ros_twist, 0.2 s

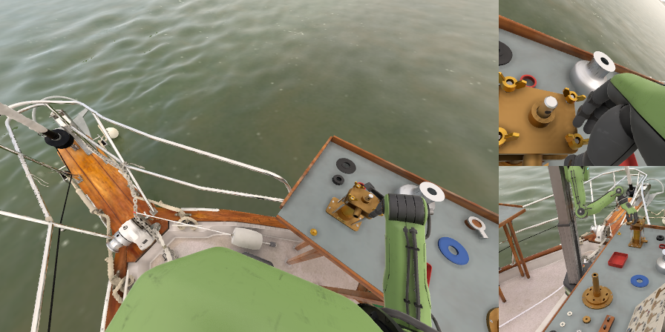R 449 -341 192, 0 0 -100, 69 -72 0, 35, tips 15 20 125, 24 69 125, 6 70 125, -10 40 66. Base. Camera 116 24 772, 52 19 -83, 34 -94 0

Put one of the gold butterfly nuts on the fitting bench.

twist: {linear: {x: 0.000, y: -0.002, z: -0.008}, angular: {x: 0.00, y: 0.00, z: 0.00}}
gripper: {position: 0.022}
thumb: {thumb_x: 0.000, thumb_y: 0.025, thumb_z: 0.004}
index: {index_x: 0.000, index_y: 0.003, index_z: 0.004}
middle: {middle_x: 0.000, middle_y: -0.003, middle_z: 0.004}
ring: {ring_x: 0.000, ring_y: 0.000, ring_z: -0.005}
cmd_vel: {linear: {x: 0.000, y: 0.000}, angular: {z: 0.00}}
